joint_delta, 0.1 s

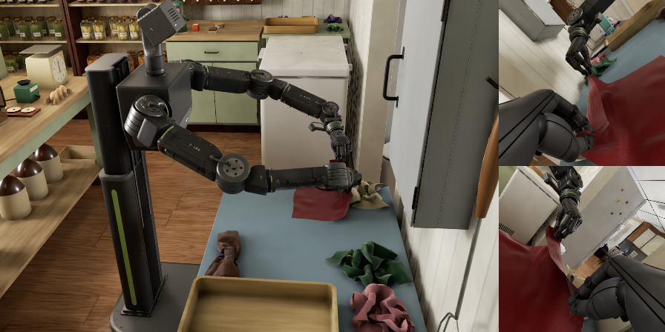R joints 63 21 -52 44 105 -57 -68, 681 -98 861, 14 32 -94, 38 86 35, 0, tips 12 33 105, 19 38 104, 7 42 106, -8 36 47, -18 35 42. L joints 78 27 -99 45 -25 48 94, 665 120 848, 12 -33 -94, -32 88 -35, 0, tips 13 -34 103, 19 -45 105, 5 -46 103, -9 -36 47, -18 -35 43. Torso joints 677. Base. Camera 561 -1469 1675, -13 87 -47, 99 13 -3

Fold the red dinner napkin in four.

R505491498483495501493500t502515494i499496498m498493496r500499501l501499501 L496487501475500510492500t501494498i499504498m500502499r500500500l500500500 B500500500
